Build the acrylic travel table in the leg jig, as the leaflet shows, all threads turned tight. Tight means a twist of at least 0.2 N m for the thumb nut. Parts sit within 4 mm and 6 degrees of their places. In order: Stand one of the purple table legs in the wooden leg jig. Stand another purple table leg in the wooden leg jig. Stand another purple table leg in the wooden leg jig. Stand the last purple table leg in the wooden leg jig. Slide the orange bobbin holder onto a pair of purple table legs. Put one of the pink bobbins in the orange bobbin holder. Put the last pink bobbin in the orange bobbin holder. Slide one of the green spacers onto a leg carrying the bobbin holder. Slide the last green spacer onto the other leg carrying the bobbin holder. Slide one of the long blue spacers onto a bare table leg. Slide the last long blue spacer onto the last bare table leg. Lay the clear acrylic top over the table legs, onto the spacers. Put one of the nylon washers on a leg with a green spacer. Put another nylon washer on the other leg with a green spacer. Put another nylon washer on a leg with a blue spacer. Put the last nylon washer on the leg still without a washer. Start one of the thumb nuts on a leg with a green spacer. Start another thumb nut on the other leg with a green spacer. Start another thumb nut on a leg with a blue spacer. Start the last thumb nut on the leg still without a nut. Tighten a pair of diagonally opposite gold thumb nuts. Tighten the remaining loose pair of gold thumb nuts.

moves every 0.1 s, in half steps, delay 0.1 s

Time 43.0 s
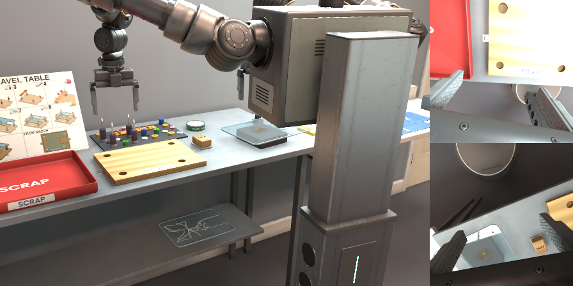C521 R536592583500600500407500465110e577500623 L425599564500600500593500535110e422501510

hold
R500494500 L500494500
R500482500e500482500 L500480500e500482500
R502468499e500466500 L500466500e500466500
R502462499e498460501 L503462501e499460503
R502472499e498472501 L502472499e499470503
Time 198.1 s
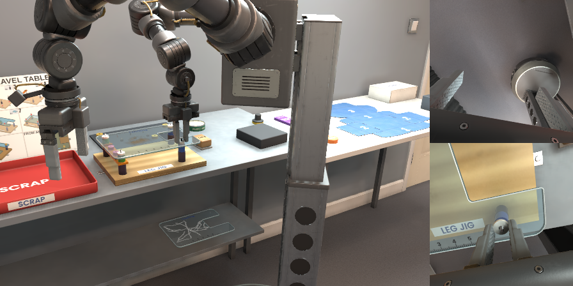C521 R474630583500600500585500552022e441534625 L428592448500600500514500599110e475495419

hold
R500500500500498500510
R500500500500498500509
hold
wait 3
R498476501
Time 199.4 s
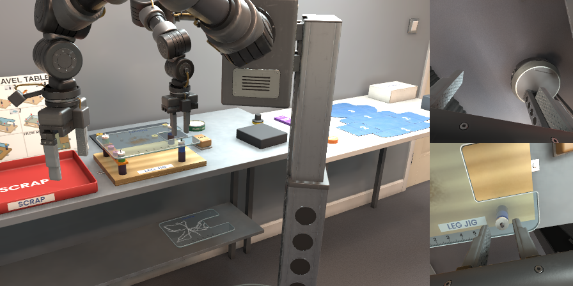C521 R472623586500600500582500557034e442526633 L428592448500600500514500599110e475495419

R453500597500462500500e528492632
R450502603500460500500e539492634
R450502603500458500500e547490629
R452500600500458500500e553494616
R456500587500460500500e551496598
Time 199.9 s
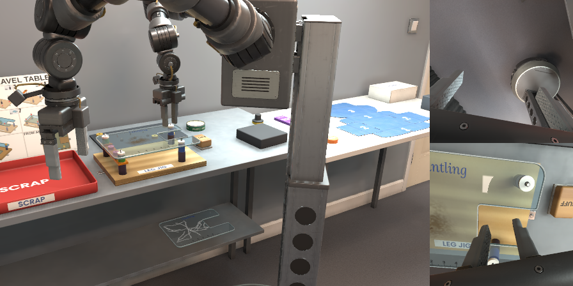C521 R461623608500600500562500579034e449525660 L428592448500600500514500599110e475495419

R461502577500462500500e545496573
R464506570501468502500
R466510569501476502500
R475512554500484500500
R482512538500486500500
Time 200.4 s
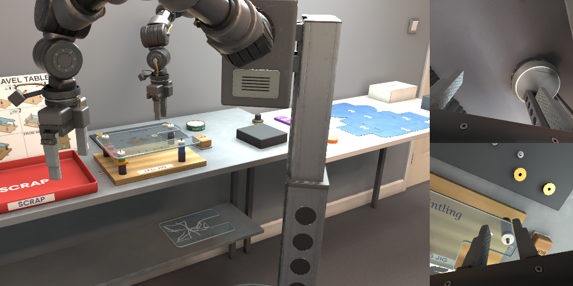C521 R450624629500600500535500594034e461525681 L428592448500600500514500599110e475495419

R482524538500482500500
R475542547501474502500
R475564549500468500500
R479578545500464500500
R484574534501470502500e503540505
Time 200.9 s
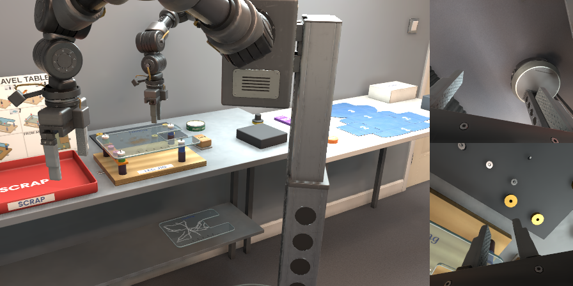C521 R444635640501600500515500599034e465533686 L428592448500600500514500599110e475495419

R489558524501476502500
R494530509
hold
hold
hold
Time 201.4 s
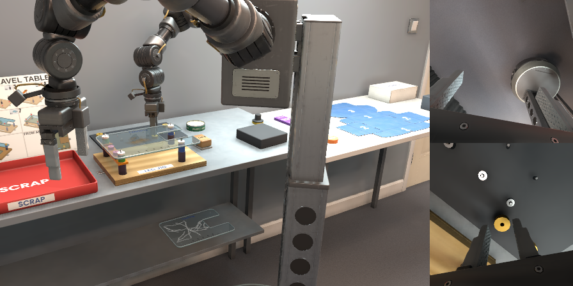C521 R442645644500600500501500600034e465537686 L428592448500600500514500599110e475495419

hold
R501514502e507518507
R503526501e510536508
R504528502
R500520500
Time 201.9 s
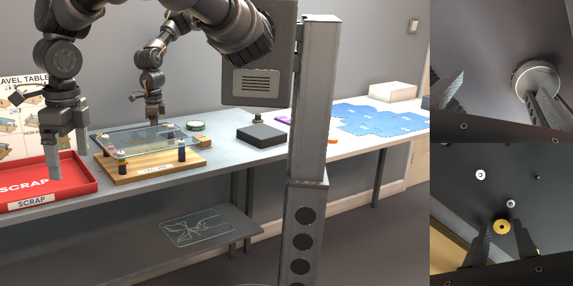C521 R443648644500600500501500600034e466541687 L428592448500600500514500599110e475495419

R500512500
hold
hold
R500498500500498500485
hold
hold
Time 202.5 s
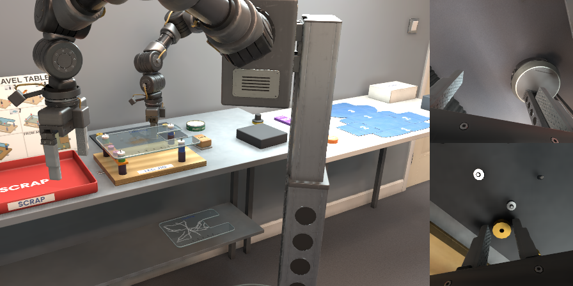C521 R443650644500600500501500600034e466543687 L428592448500600500514500599110e475495419

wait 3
R500500500500500500494
hold
hold
R499474498
R497448495500496500500
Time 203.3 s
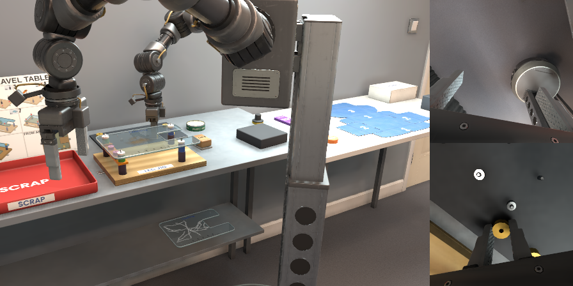C521 R443649644500600500500500600023e466542687 L428592448500600500514500599110e475495419

R488436481500476500500
R478438466500452500500
R465434449500424500500
R456430435500408500500
R451436427500404500500e452442433
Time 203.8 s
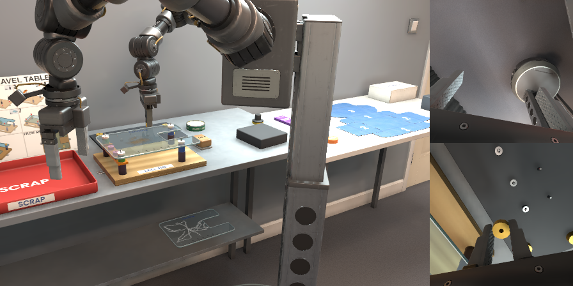C521 R436632634500600500454500589023e460531680 L428592448500600500514500599110e475495419

R448448422500404500500e451448420
R445464419500402500500
R442474414500396500500
R439478409500394500500
R435480406500394500500
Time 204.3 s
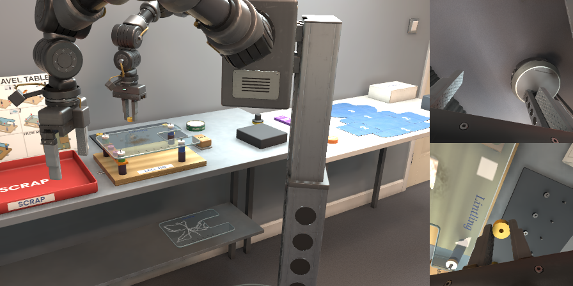C521 R422623613500600500402500522023e449521658 L428592448500600500514500599110e475495419

R436480403500394500500
R439480409500398500500
R450484425498416501500e484478408
R464488447498440501500
R480494472498466501500
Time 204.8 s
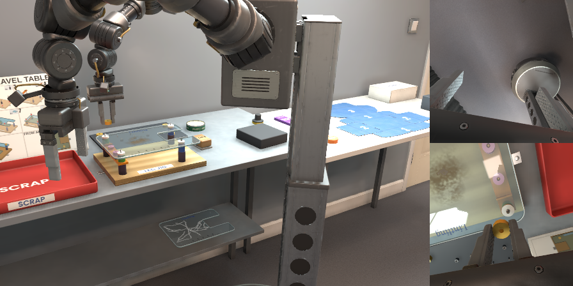C521 R409619594500600500413500451023e443517637 L428592448500600500514500599110e475495419

hold
hold
hold
hold
hold
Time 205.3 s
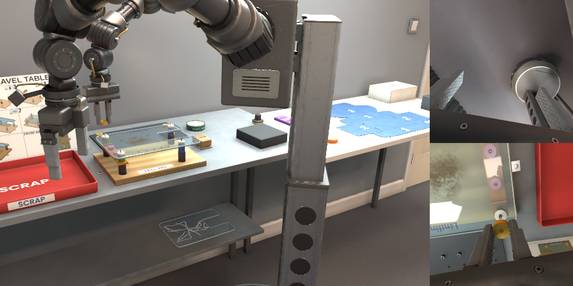C521 R408618592500600500418500443023e443516632 L428592448500600500514500599110e475495419

R502522499
R503542501
R504544502
R499532503
R500524500
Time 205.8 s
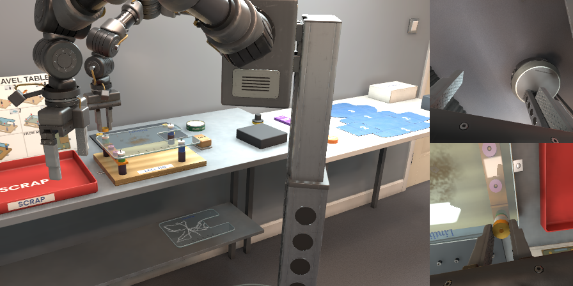C521 R408626592500600500418500443023e442522631 L428592448500600500514500599110e475495419

R502518499
hold
hold
R500502500
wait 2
R500502500501546502500
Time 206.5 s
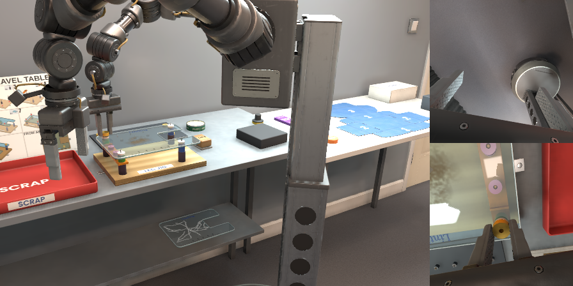C521 R408628592500600500418500443023e442523631 L428592448500600500514500599110e475495419

R500504500500594500500
R500504500500620500500
R499504503500626500500
R501504502500624500500
R501504502500624500500
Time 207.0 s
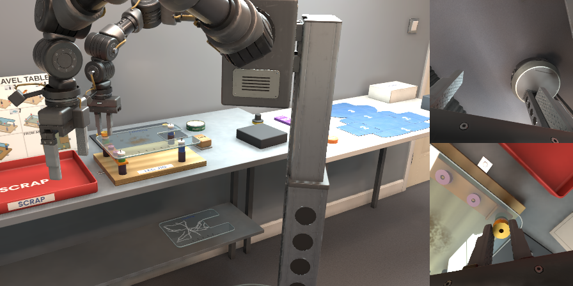C521 R408628592500600500405500533023e442530634 L428592448500600500514500599110e475495419

R500504500500624500500
R500504500500624500500e502524506
R500504500500624500500e501512502
R500504500500624500500e499502498
R500504500500624500500
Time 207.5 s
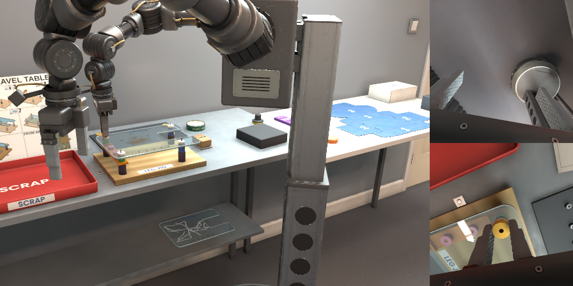C521 R408628592500600500483500598023e442535636 L428592448500600500514500599110e475495419

R500504500499624498500e497504499
R501504502499624498500e497498499
R501504502500626500500e500498500
R502504499500626500500e497502499
R500504500500624500500e500506500
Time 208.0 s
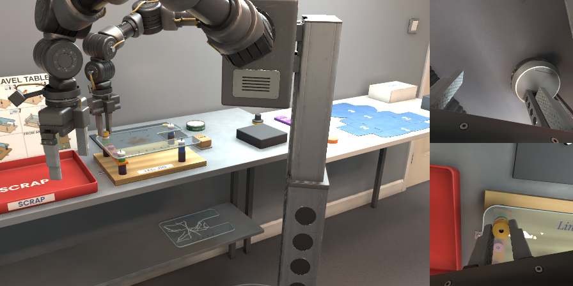C521 R408628592500600500579500562023e442535636 L428592448500600500514500599110e475495419

R500504500499624498500e499500498
R500504500499626498500
R500504500500624500500e500504500
R500504500500624500500e503500501
R500504500500624500500e503502501
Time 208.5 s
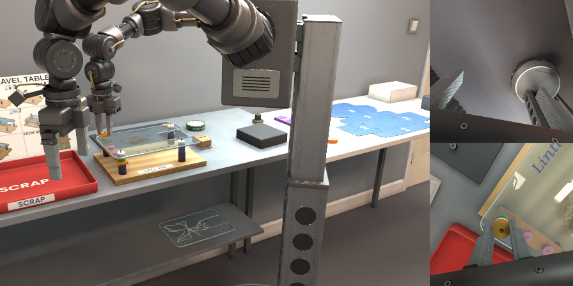C521 R408628592500600500592500461023e442535636 L428592448500600500514500599110e475495419

R500504500500624500500e502500499
R500504500500624500500e503504501
R500504500498622501500e497502502
R500504500498606501500
R500504500499582498500
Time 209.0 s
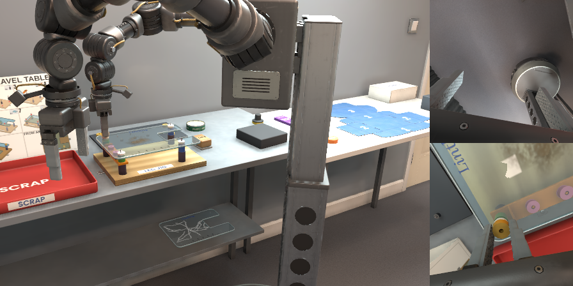C521 R408628591499600500514500401023e442536636 L428592448500600500514500599110e475495419

R500504500499548498500
hold
hold
hold
R501504502500500500511
hold
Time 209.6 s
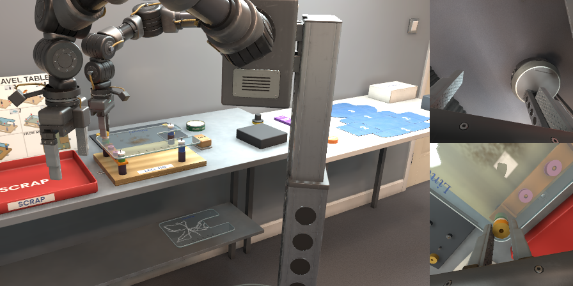C521 R408628591500600500493500400023e442537636 L428592448500600500514500599110e475495419

hold
hold
R500498500
hold
hold
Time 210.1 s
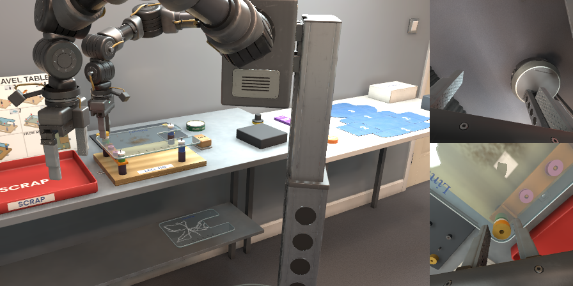C521 R408629592500600500493500400034e442538637 L428592448500600500514500599110e475495419

hold
R500480504
R503460512
R510462534e506462539 Le500500500
R518480555e510458553
R521494565e515470560
